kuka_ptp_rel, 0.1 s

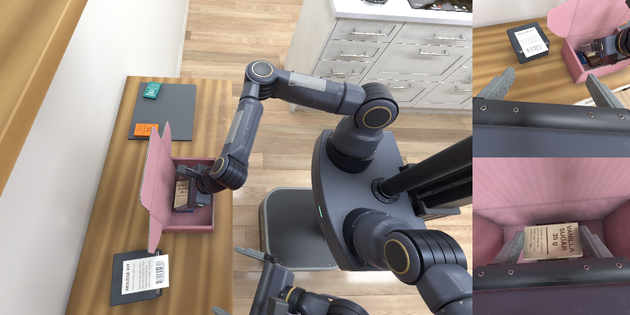R joints 14 85 70 88 53 -79 77, 618 14 921, 62 0 -79, 0 -100 0, 84. L joints 90 39 97 128 89 -25 35, 475 243 1069, 76 -31 -58, -38 -93 0, 110. Torso joints 549. Base. Camera 502 222 1614, -7 -43 -90, -100 1 7

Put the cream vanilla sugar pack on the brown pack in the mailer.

R: PTP_REL {A1 0.06, A2 0.37, A3 -0.19, A4 -0.43, A5 0.10, A6 0.43, A7 -0.16}
R: GRIP(102.8)
